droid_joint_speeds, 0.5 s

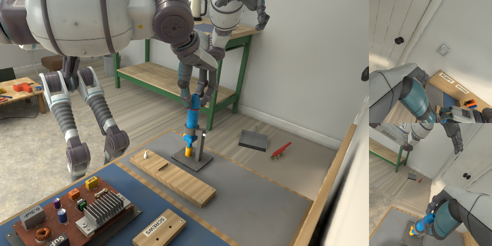R joints 134 30 -89 88 118 -65 -37, 762 50 195, 0 -1 -100, -3 100 -1, 24, tips 21 35 153, 34 80 154, 9 80 154. L joints 76 61 2 126 77 -81 104, 667 301 401, 36 -84 -40, -83 -48 27, 119, tips 21 14 152, 30 -130 154, 6 -130 154. Torso joints 289. Camera 1217 -395 488, -64 58 -50, 64 77 8

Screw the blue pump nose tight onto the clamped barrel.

[0.39, 0.08, -0.45, 0.44, -0.86, 0.45, 1.96, 0.92, 0.002, 0.008, -0.004, -0.002, -0.002, -0.001, 0.000, -0.002, -0.001, 0.00, 0.00, 0.00, 0.00, 0.00, 0.00, 0.00, 0.00, 0.000, 0.000, 0.000, 0.000, 0.000, 0.000, 0.000, 0.000, 0.000, 0.000]
